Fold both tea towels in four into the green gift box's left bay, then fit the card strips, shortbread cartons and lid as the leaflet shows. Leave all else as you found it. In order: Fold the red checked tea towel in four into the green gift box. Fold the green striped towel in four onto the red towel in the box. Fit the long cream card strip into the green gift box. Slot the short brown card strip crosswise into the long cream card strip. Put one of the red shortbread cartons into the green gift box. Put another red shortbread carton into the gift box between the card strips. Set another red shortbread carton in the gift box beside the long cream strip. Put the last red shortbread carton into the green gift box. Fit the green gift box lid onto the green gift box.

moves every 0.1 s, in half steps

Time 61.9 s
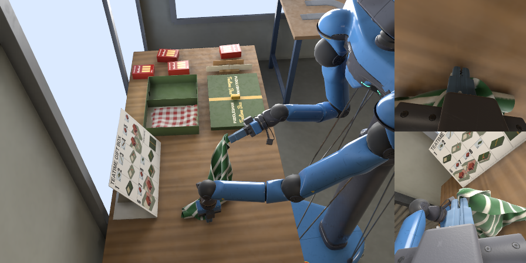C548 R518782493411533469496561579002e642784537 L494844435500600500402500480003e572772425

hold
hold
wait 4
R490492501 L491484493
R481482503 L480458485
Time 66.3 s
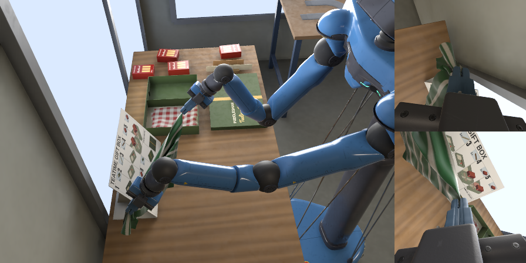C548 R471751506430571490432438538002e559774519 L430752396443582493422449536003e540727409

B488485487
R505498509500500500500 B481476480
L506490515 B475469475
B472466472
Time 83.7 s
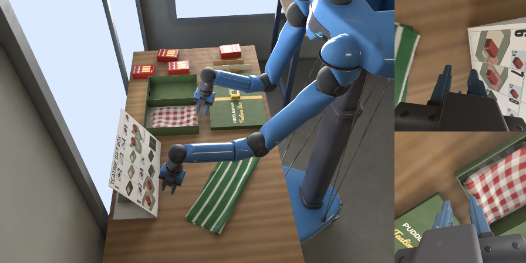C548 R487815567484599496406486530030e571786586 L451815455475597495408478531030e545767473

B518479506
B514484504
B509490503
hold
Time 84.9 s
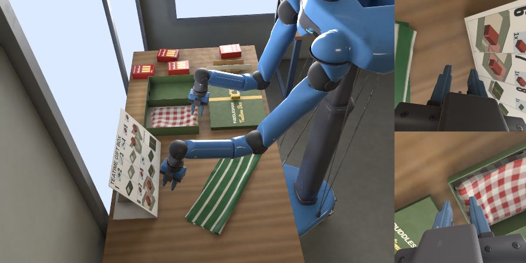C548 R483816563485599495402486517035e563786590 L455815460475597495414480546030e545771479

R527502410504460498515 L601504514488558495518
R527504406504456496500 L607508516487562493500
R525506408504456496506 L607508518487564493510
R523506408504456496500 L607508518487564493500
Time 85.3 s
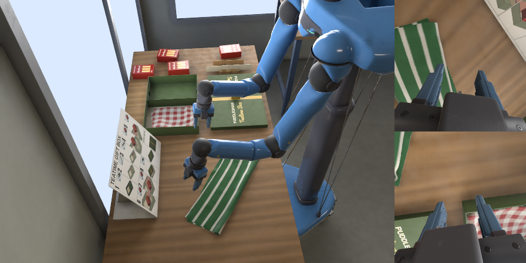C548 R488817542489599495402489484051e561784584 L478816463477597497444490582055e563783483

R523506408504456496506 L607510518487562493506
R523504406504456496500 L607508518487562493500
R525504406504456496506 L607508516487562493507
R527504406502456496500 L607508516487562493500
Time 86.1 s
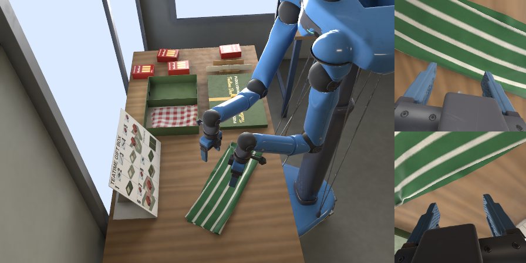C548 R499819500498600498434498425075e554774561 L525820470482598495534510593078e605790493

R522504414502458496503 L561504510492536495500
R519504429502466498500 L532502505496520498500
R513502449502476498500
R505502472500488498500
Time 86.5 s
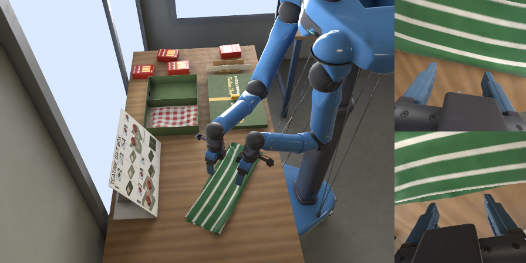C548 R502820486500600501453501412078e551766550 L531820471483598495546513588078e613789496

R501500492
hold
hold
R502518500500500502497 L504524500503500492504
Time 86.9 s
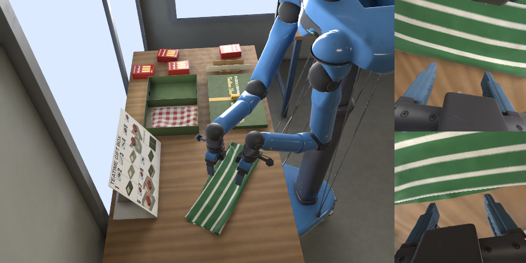C548 R502821486500600500454500411078e551765549 L531821471484599495546512588078e613789495

R502538500500500502494 L504550498503500486508
R500550500 L502562498504500484500
R500550498 L502564498506500482510
R500544500 L502558498506500484500
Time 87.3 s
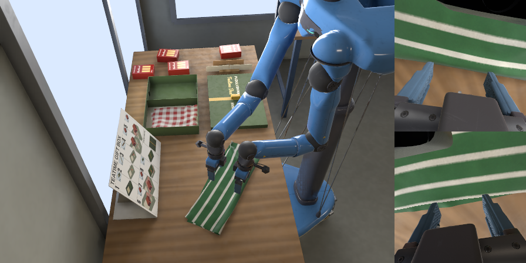C548 R503830486500600500454500411072e551765549 L531833471495600498547504588088e609789495

R502536500 L502548500503500490500
R502526500 L502536500
R502518500498500502497 L502528500500500498500
R500514500 L502524500
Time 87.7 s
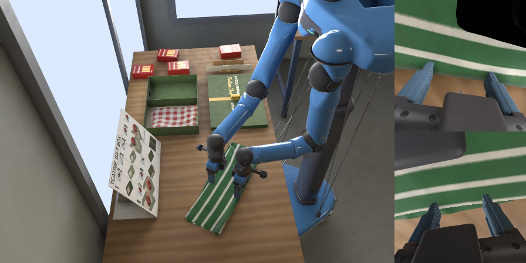C548 R503837486499600499454499411070e551765549 L531843471500600500547500588088e608790494

R500514500500500500500 L500522500
R500508500 L500512500
hold
hold
L500506500500500500490
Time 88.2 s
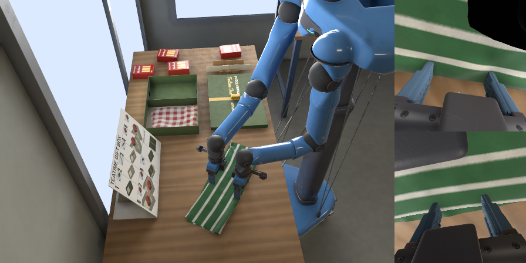C548 R503839486499600499454499411069e551765548 L531844471500600500547500588088e608789494

L500506500500500500490
L500504500500500500490
L500504500500500500490
L502506500500500498490
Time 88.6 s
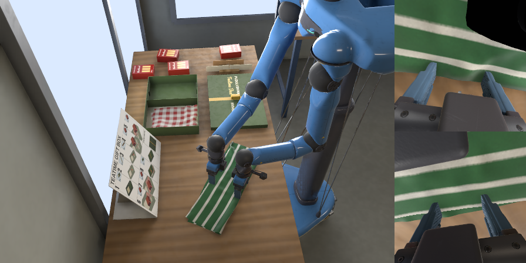C548 R503839486499600499454499411069e551765548 L531844471500600500547500588078e608790494

L502506500500500498490
L502504500500500500490
hold
L500506500500500500490
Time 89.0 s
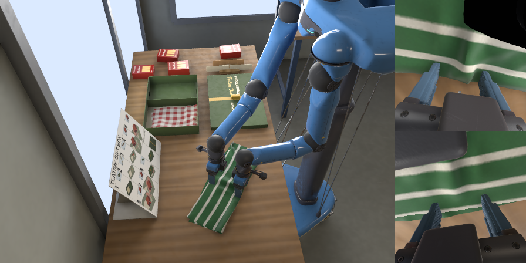C548 R503839486499600499454499411069e551765548 L531844471500600500547500588069e608790494

L500506500500500498490
L502504500500500498490
L502506500500500500490
L502506500500500500490
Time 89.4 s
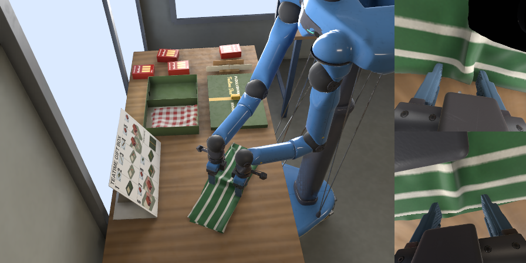C548 R503839486499600499454499411069e551765548 L531844471500600500547500588059e608789494

L502504500500500498490
L502504500500500498490
L500506500500500500490
L500506500500500500490
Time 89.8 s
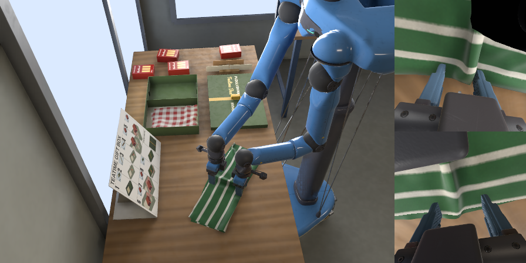C548 R503839486499600499454499411069e551765548 L531844471500600500547500588049e608790494

L502504500500500500490
L502504500500500498490
L500506500500500498490
L500506500500500500490
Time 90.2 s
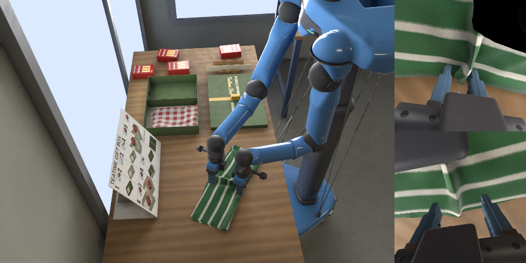C548 R503839486499600499454499411069e551765548 L531844471500600500547500588030e608790494

L502504500500500500490
L502506500500500500490
L502506500500500498490
L502504500500500498494
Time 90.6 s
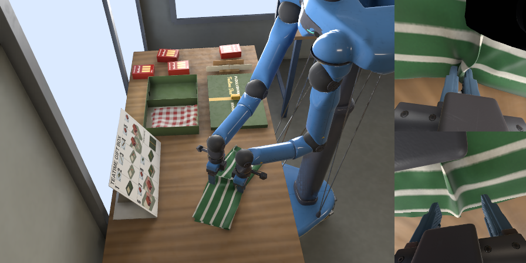C548 R503839486499600499454499411069e551765548 L531844471500600500547500588012e608790494

L502506500500500500494
L502506500
hold
hold
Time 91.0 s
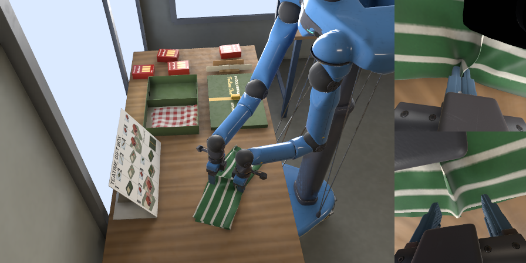C548 R503839486499600499454499411069e551765548 L531844471499600500547500588005e608789494

L502506500500498498490
hold
hold
R500502500 L502504500
R500512500 L502496500
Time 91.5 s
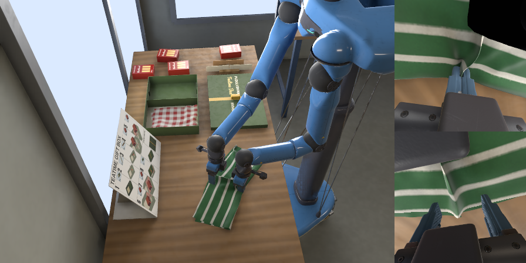C548 R503839486499600499454499411069e551765548 L531844471500600500546500589004e608790494

R500524500 L502486500
R498526500 L500478500
R500524500 L500478500
R500514500 L500486500
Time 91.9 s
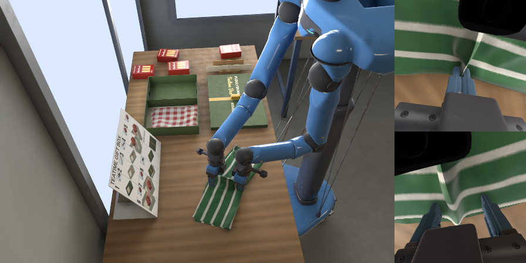C548 R503844486499600500454499411069e550763547 L531841471500600500546500589004e608790494

hold
hold
R502506500500500500490
R502506500500500500490
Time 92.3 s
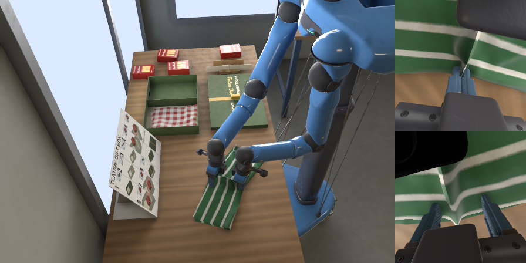C548 R503844486499600500454500411069e549762547 L531840471500600500546500589004e607790494

R502506502500500500490
R502506502500500500490
R502506502500500500490
R502506500500500498490
R502506500498500498490
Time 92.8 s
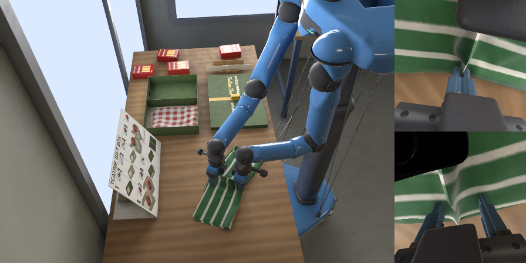C548 R503844486499600500454500411059e549762546 L531840471500600500546500589004e607790494

hold
R502506502500500500490
R500506502500500500490
R500506502500500500490
hold
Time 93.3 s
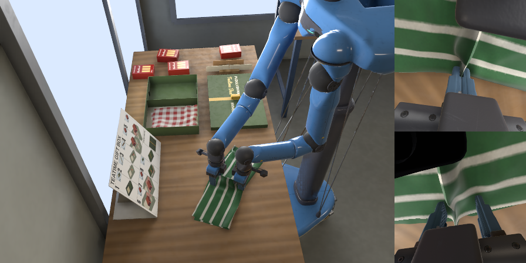C548 R503844486499600500454499411049e549762546 L532840471500600500546500589004e607790494

hold
R502506502500500500490
R502506502500500500490
R502506502500500500490
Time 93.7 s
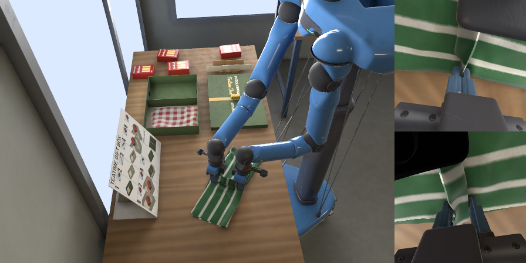C548 R503844486499600500454499411031e550762547 L531840471500600500546500589004e607790494

R502506502500500500490
R502506502500500498490
hold
hold
R500506500500500500490
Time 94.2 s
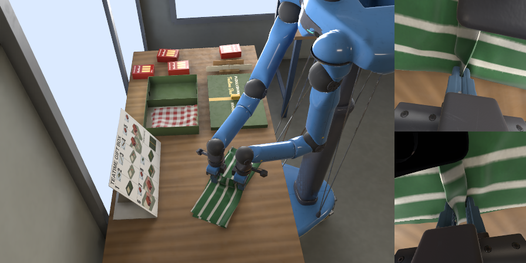C548 R503844486500600500454500411022e549762547 L531840471500600500546500589004e607790494

R500506500500500500490
R502506502500500500493
R502506502500500500493
R502506502500500500493
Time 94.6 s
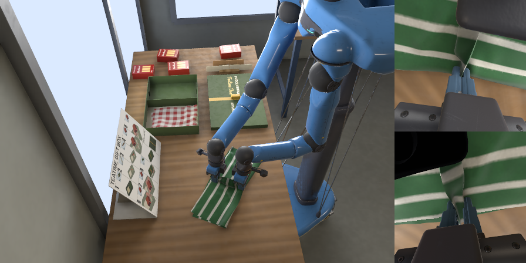C548 R503844486499600500454499411015e549762547 L531840471500600500546500589004e607790494

hold
hold
R502506502500500498493
R502506502500500498493
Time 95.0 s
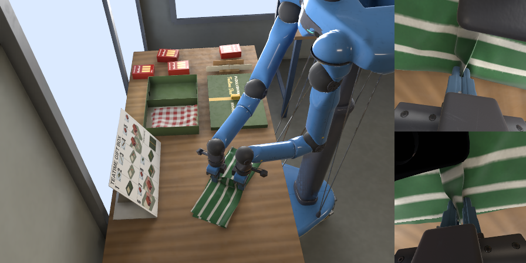C548 R503844486499600500453499411013e549762547 L531840471500600500546500589004e607790494

R502506502500500500494
hold
hold
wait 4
L500502498
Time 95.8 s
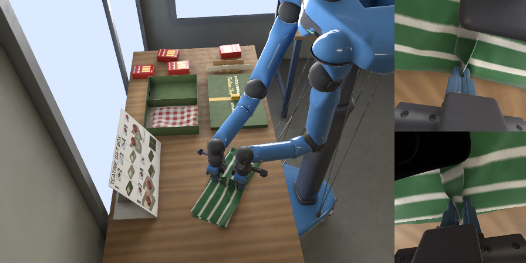C548 R503844486499600500453499412013e550763547 L531840471500600500546500589004e607790494

hold
hold
hold
R502500502
R502494502500500498520
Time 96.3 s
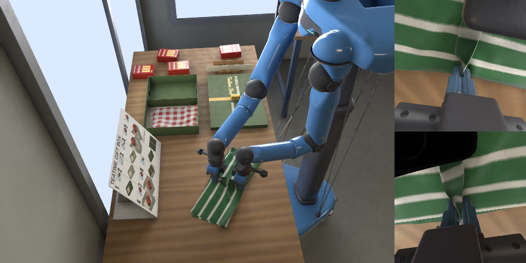C548 R503844486499600500453499411013e550763547 L531840471500600500546500589004e607790494

R500494500
R500496500500500500500
hold
hold
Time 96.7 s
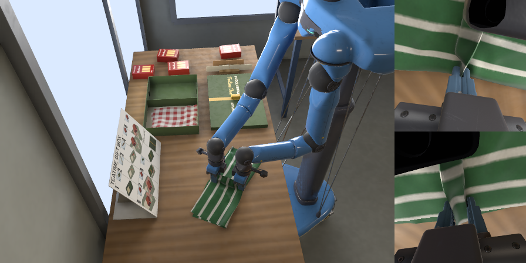C548 R503843486500600500453500412032e550763547 L531840471500600500546500589004e607790494

hold
hold
R502498504
R505498511
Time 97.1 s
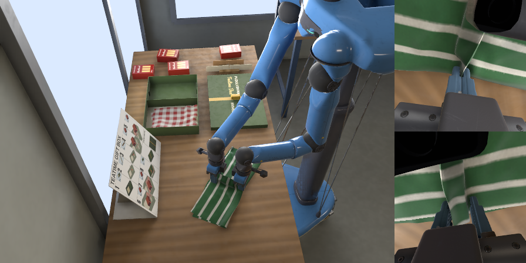C548 R503843486500600500453500411033e550764548 L531840470500600500546500589004e607790494

R505504509
R502508502
R500508500
R500508500
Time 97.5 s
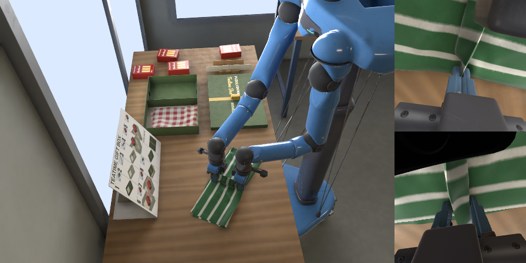C548 R503844487500600500453499411033e551765549 L532840471500600500546500589004e607790494

hold
R500506500500500500490 L498500500
R500506500500500500490 L498500500
R500506500500500500490
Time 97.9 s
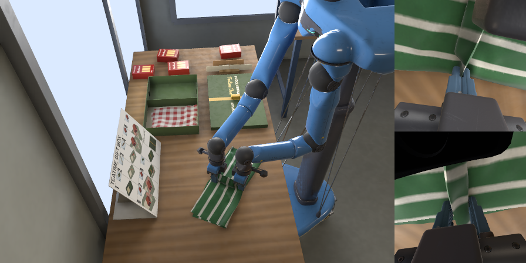C548 R503844487499600500453499412024e551765548 L531840471500600500546500589004e607790494

R500506502500500500490
R502506502500500500490
R502506502500500500490
R502506502500500500491
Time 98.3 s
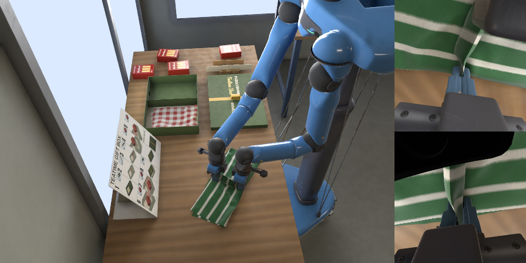C548 R503844487499600499453499412014e551765549 L531840471500600500546500589004e607790494

R502506502500500498493
R502506502500500498495
hold
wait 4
R493482489498500502500 L493478487494500503500
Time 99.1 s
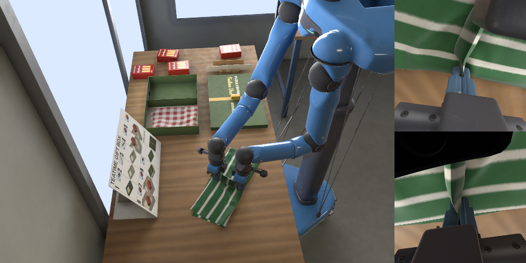C548 R503844487499600499453499412007e551765549 L531840471500600500546500589004e607790494

R486456475491500505500 L487454473489500509500
R480430460487500507500 L480434462485500513500
R478416456485500507500 L478422456481498514500
R477408452485500509500 L476416454479498514500
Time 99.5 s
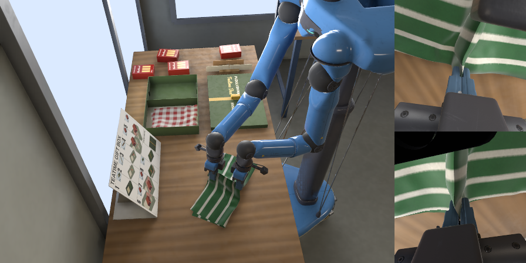C548 R499830479495599491454489412007e551764548 L527827463491599489545514588004e606790494

R475408451485500509500 L476416454479498514500
R475408451483500508500 L474416453478498516500
R475408451483500508500 L475416451478498516500
R475408449483500506500 L477414452479500514500
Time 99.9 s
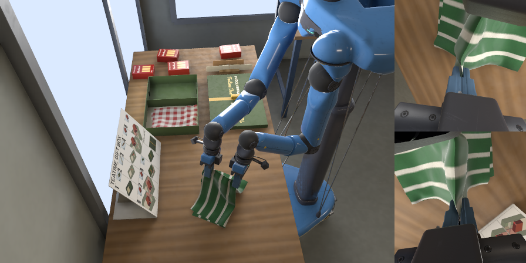C548 R494810468488597479455476414007e548760545 L522808452480594473541533585004e600790492

R475408449483500506500 L476414454479500514500
R475408451485500509500 L474414453478498516500
R477408452485500509500 L476414454478498516500
R477408452483500508500 L476414454478498516500
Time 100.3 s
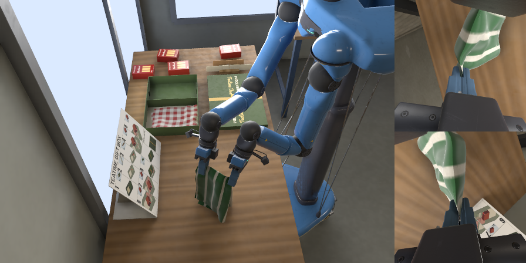C548 R488789457483593468456463418007e545752539 L516788442469586459536551578004e591790488

R474408453483500508500 L476414456478498516500
R471412465485502509500 L471416465479500514500
R469420483485504509500 L466424483481504512500
R467448527489510505500 L458452522487510507500
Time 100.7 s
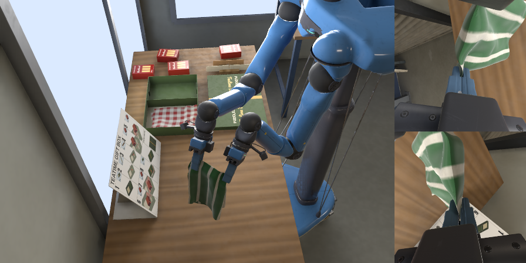C548 R482770450476587457458451424007e541744536 L510770434460575447530565569004e580788484

R465480569496516502500 L450478560496516500500
R463496589498518500500 L446492579498518496500
R463500593500518500500 L448496583500520496500
R465502593500518500500 L450500582500520496500
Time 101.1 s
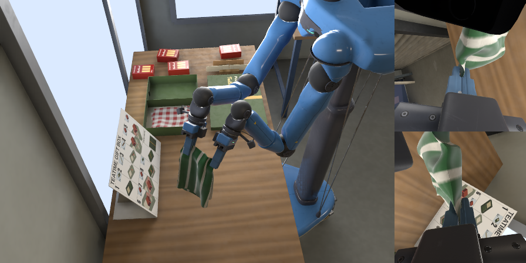C548 R474767467470586459449449431007e540753544 L498767450455574450540566563004e574786487

R467502591500520500500 L448500579500518496500
R465504589502520500500 L448498579502518496500
R465504591502520500500 L450498580502520496500
R465502593500518500500 L450500582500520496500
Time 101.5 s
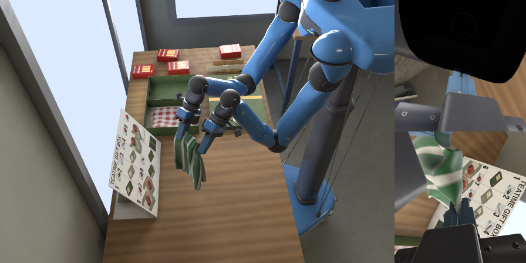C548 R466768487464586464439449439007e538760554 L487767468451576458550565557004e566784492

R465502593500518500500 L450498582500520496500
R467500591500520498500 L450496582500520496500
R467500591500520498500 L450498582500520496500
R467502591502518500500 L450500580500518496500
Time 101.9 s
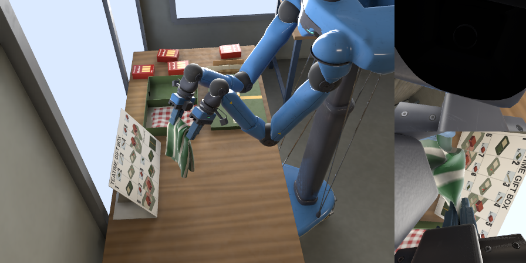C548 R459768508460586469431449449007e536764563 L476767486448578465561563549004e559781498

R465500589502518500500 L450498580501518494500
R465500589500518500500 L450496582501520494500
R467502591500520500500 L450498582502520496500
R467502593500520500500 L450498582502520496500
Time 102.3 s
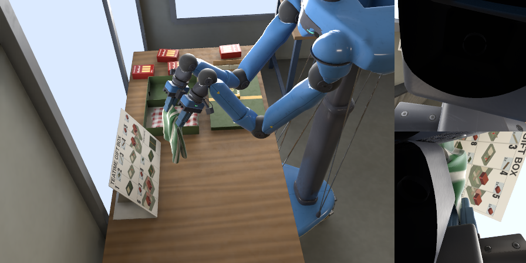C548 R451768528456586475424449459007e534766571 L464767504447580472569560540004e551775505

R467500591500518500500 L450498580500520496500
R467500591502518500500 L450498580500520496500
R467500591502520500500 L452498582500520496500
R467500591500520500500 L452496580502518496500
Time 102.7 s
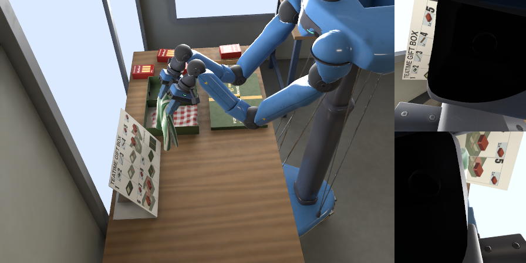C548 R444768549453586482419449470007e532767579 L453767522447582480577557529004e543768512

R467500591500518500500 L450498580502518496500
R467500591500518500500 L450498582500520496500
R467500591500520500500 L452498582500520496500
R467500591502520500500 L452496580502520496500
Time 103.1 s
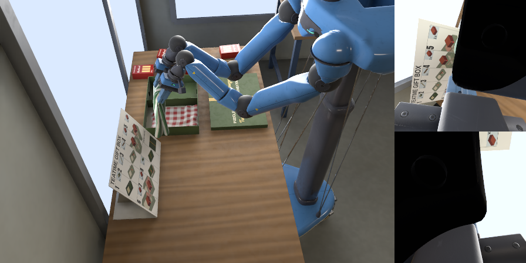C548 R436769569451586489416450482007e528766587 L442766540448584488582554518004e536758520

R467500591502518500500 L450496580502520496500
R467498591500518500500 L450498580500518496500
R470500587500518500500 L452498578500518498500
R475500574500516502500 L460498564502516498500
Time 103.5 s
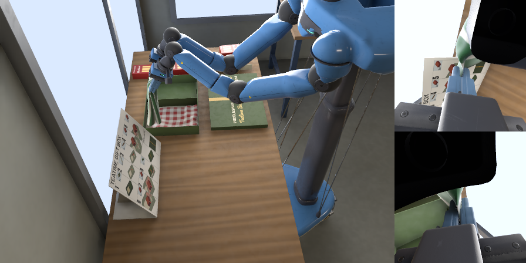C548 R429769590450587496414450494007e525763595 L431766558449586495586551506004e528744527

R483498557500512502500 L471496549502512498500
R491498529 L486496525
R499498506502502500500 L496498504500502500500
R502498498502502500500 L500500496
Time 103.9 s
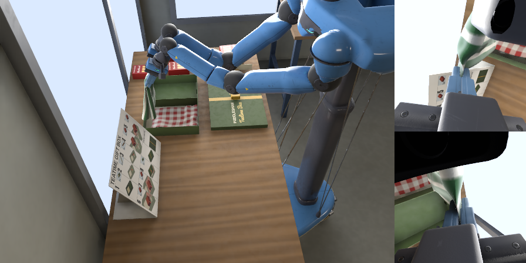C548 R427769598450586499414450498007e523762598 L427766565450587498587550502004e525736530

hold
hold
hold
hold
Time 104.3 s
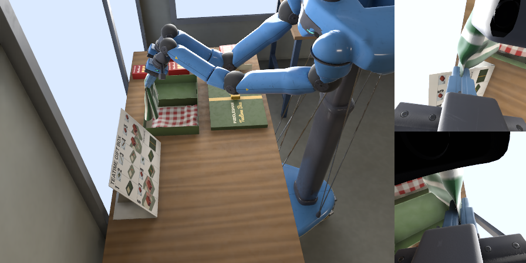C548 R427769597449586499414449499007e523762598 L427766565450587499587550502004e525736530

R500498498
R500498498
hold
hold
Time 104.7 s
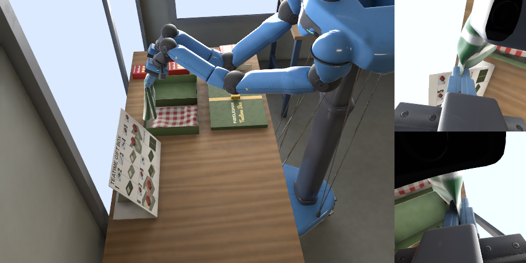C548 R427769597449586499414449499007e523762598 L427766565450587499587550502004e525736530

hold
hold
hold
hold
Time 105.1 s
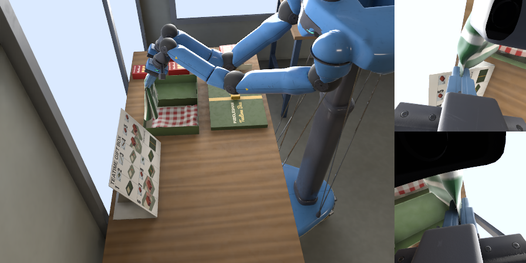C548 R427769597449586499414449499007e523762598 L427766565450587498587550502004e525736530

hold
hold
hold
hold
